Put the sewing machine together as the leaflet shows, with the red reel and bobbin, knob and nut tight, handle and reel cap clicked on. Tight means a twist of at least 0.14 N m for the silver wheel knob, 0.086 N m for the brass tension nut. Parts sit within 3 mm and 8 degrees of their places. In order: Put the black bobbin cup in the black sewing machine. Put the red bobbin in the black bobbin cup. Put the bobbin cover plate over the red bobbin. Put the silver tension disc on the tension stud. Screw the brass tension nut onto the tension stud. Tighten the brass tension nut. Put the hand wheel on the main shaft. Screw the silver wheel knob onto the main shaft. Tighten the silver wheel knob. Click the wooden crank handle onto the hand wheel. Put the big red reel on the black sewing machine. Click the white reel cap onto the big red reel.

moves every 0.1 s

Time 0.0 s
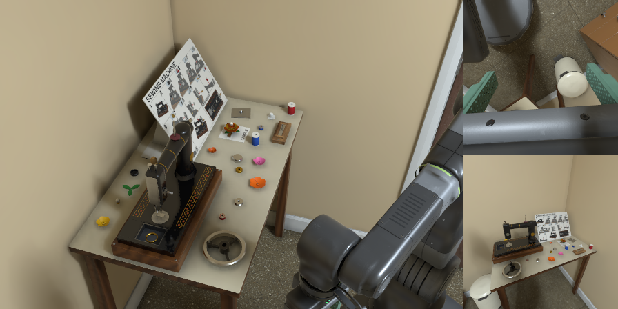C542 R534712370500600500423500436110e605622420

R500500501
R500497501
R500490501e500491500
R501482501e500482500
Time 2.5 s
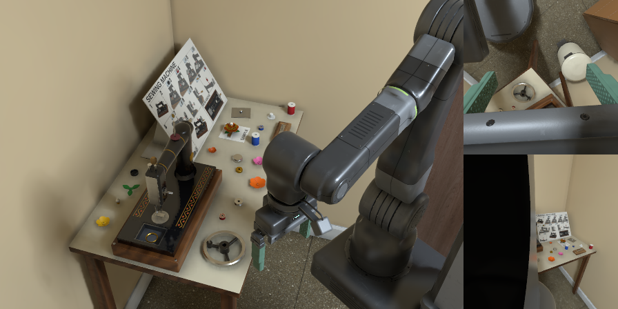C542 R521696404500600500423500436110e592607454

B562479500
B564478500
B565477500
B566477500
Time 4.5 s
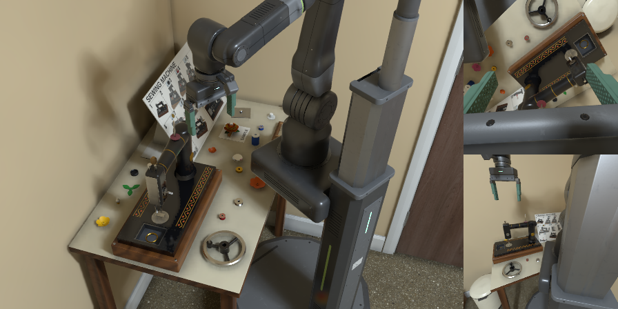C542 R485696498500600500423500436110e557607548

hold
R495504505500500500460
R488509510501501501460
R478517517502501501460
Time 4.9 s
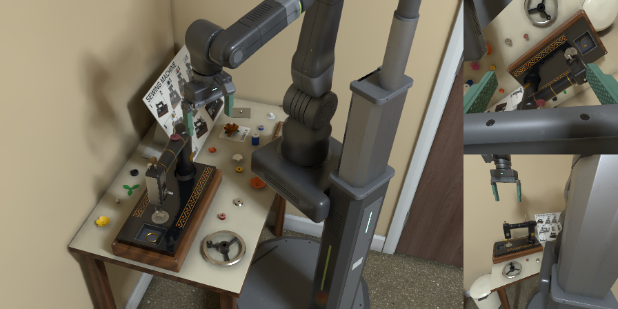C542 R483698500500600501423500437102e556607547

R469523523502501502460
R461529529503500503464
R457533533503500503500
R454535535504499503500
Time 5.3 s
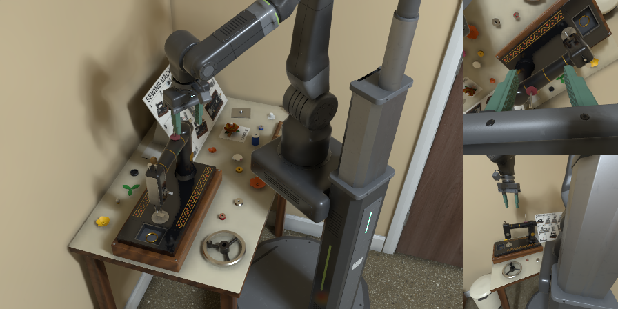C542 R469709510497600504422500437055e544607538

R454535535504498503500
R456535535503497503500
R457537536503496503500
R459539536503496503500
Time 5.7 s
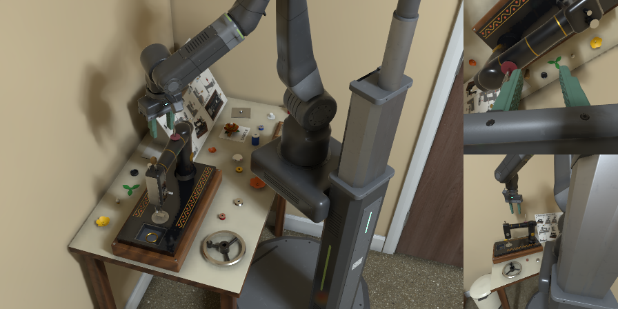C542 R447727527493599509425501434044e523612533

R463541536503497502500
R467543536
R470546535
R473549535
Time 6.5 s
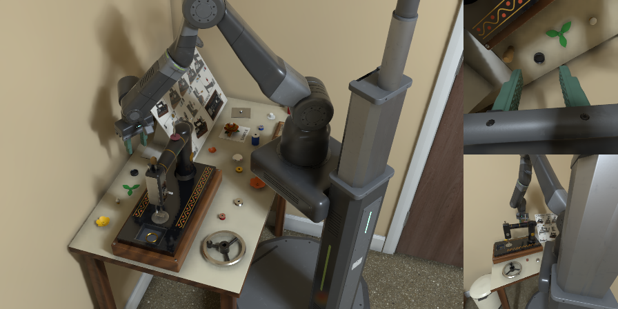C542 R421769557493599510426501433044e479637539

R480549530
R484542524500499502500
R489534517
R494522510
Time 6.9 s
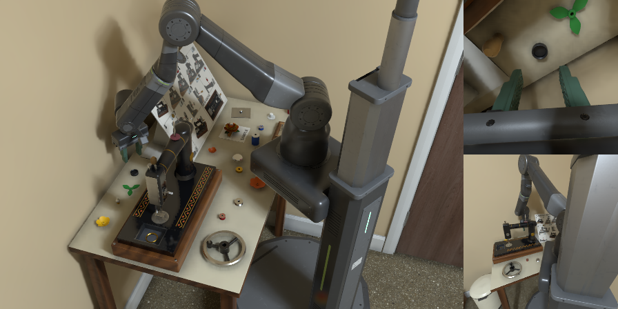C542 R413789568491599510426500432044e465652546

R498512504
R500504501
hold
hold
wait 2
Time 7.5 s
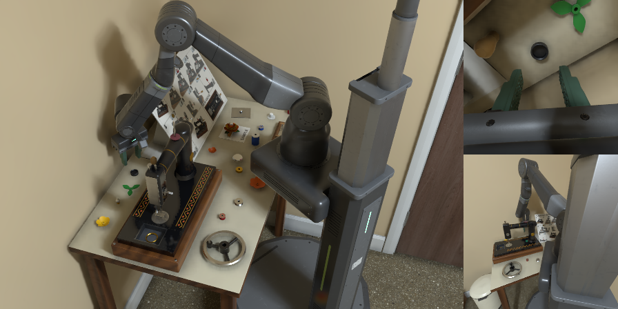C542 R413792569491599510426500432044e463655546

hold
R502498500
hold
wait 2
R502502499
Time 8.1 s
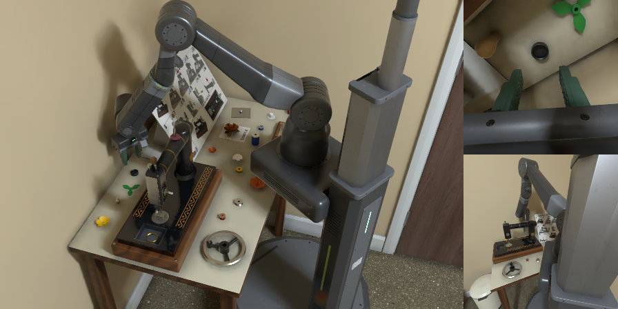C542 R413792569491599510426500432044e463655546

R502506499
R502512499
R502517499
R502520499
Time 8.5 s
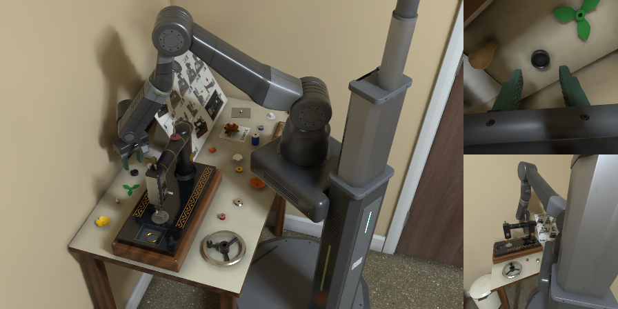C542 R413798569491599510426500432044e461659546

R502520499
R502517499
R501513500
R501508500
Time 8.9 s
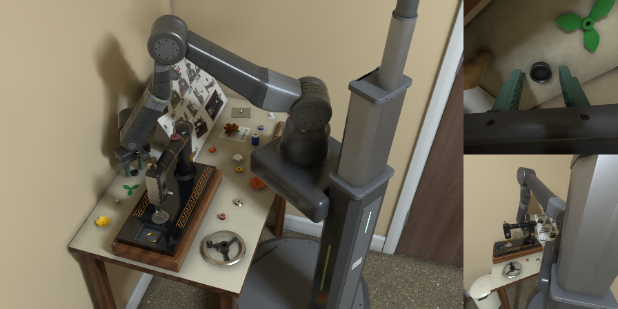C542 R413806569491599510426500432044e457665546

R501503500
hold
hold
R501499500500500500495
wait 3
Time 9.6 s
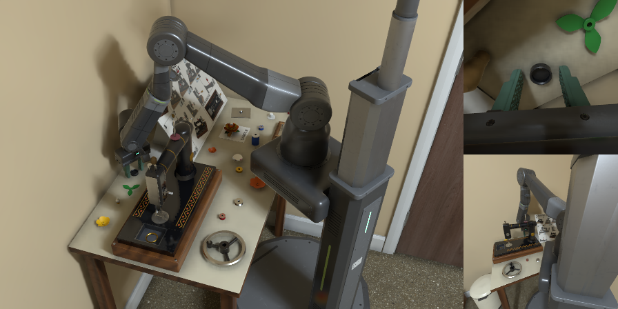C542 R413806569491599510426500432044e457666546

hold
R501499500500500501495
hold
R501499500500500500495
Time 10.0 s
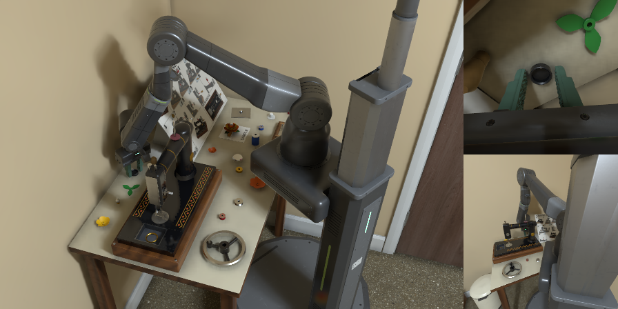C542 R413806569490599510426499432029e457666546

hold
R501500500500500500495
hold
R502499500500500500495
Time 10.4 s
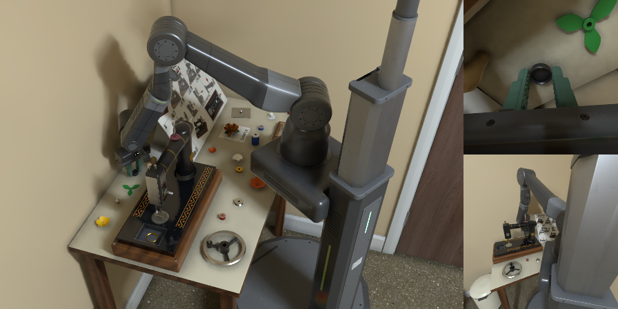C542 R413806569490599510426500432027e457666546

hold
hold
R501497500
R501492500
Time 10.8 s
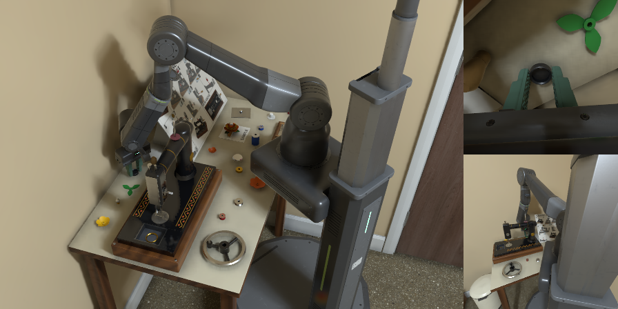C542 R414805569491599510426500432027e457665546

R501483498
R501474495500501500500
R501468488500504500500
R501466478500507499500
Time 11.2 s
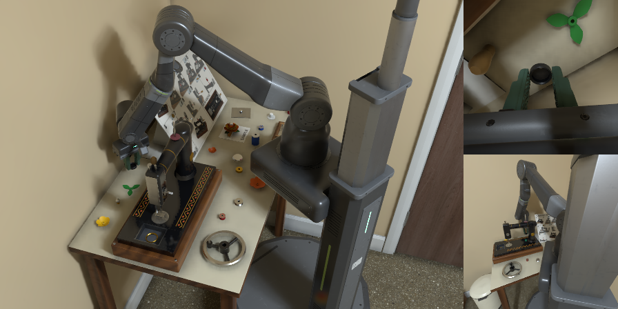C542 R414794565491599510424500435027e462657544

R501468465500510499500
R502473453500514498500
R503479445500517498500
R502485440500519498500
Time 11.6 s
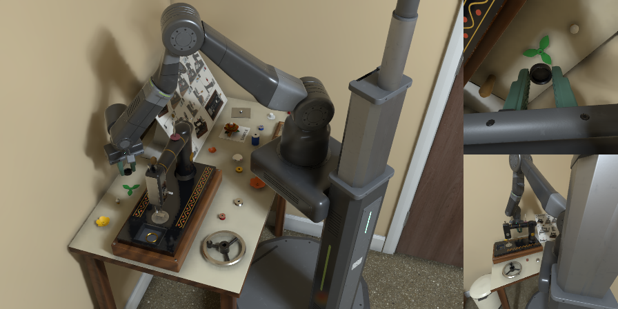C542 R414783543496599512411502454027e468649531

R503490438500520498500
R503494437500521499500
R504496437501521500500
R507496438501521500500
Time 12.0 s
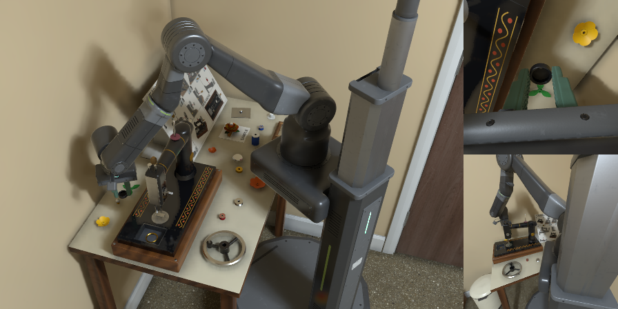C542 R415781515502599514401504485027e472650515

R514497441501521501500
R522498446501521502500
R531500455501519502500
R539503466500517502500
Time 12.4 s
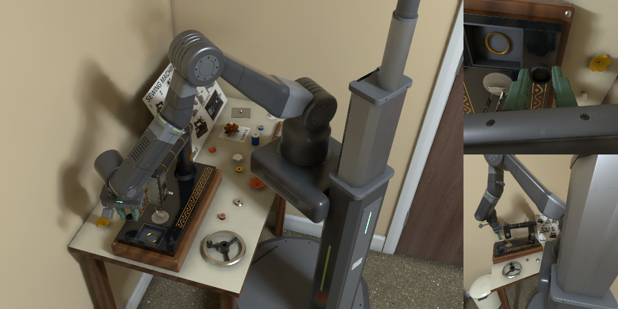C542 R424780495503599515401502512027e479650500

R539506478499515501500
R533509488498511501500
R523509495498507501500
R512507499499504500500
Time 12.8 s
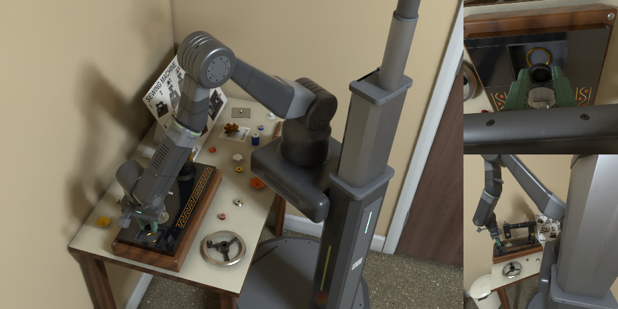C542 R439784488504599513404500530027e484648495

R505505501
hold
hold
hold
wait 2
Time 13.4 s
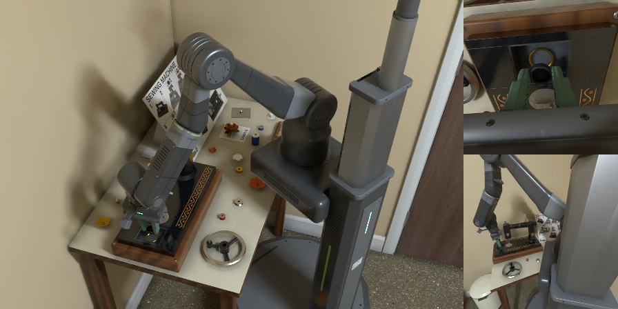C542 R440785488504599513405500530027e484649494

R499500501
hold
hold
R501499501
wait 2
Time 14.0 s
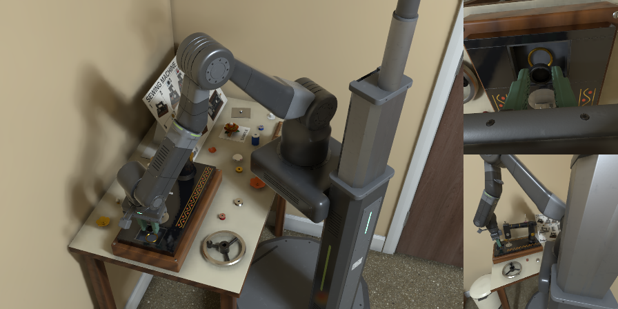C542 R439785488504599513405500530027e484649494

R500502501
R500506501
R501511500
R501513500
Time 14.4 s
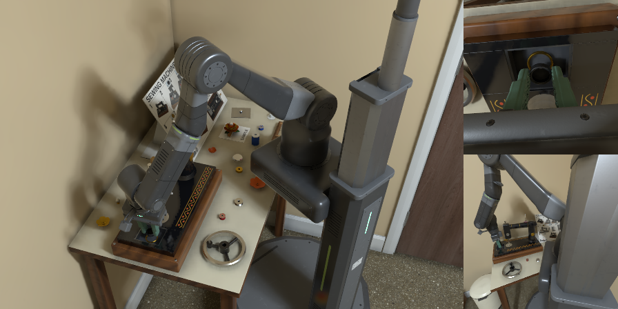C542 R439789488504599513405500530027e483651494

R501513500
R500510501
R501507501
R501504501
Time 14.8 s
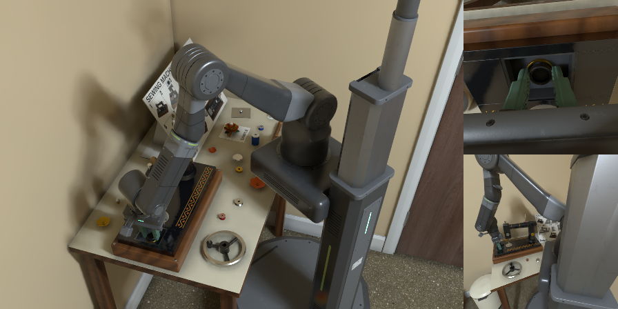C542 R439793488504599513405500530027e481654492

hold
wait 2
R501500501500500500510
hold
hold
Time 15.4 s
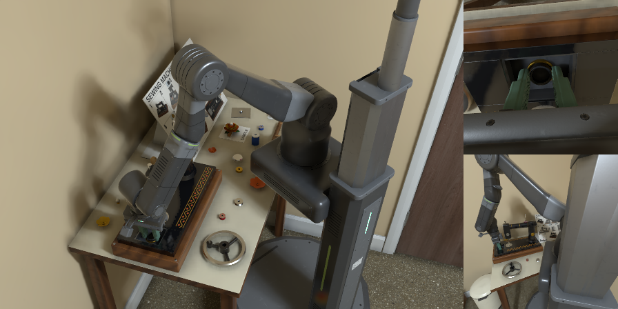C542 R439793488504599513405500530027e481654492

hold
hold
hold
R500497501
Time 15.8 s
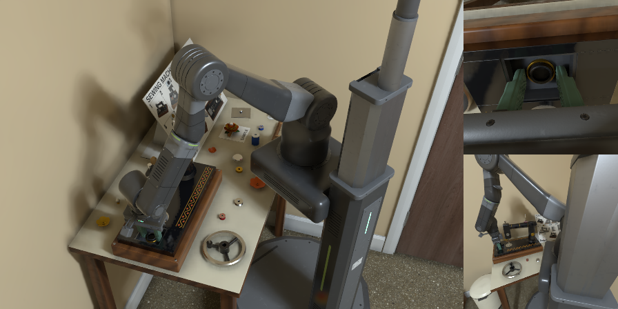C542 R439793488504599513405500530037e481655492

R500493501
R501486500
R501478500
R500469499
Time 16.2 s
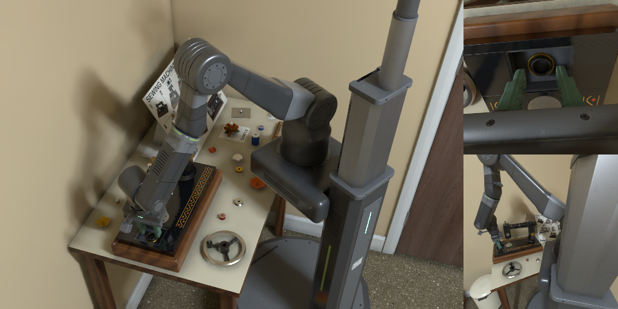C542 R439788488504599513405500530037e483650494

R499459497501499500500
R499451496
R499444497501499499500
R500439500501500499500
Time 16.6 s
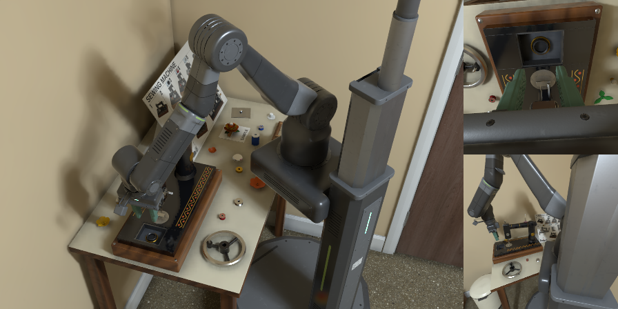C542 R439767486504599514404500529037e492638499

R501436502
R502439504500501500500
R502446505499501500500
R501459505
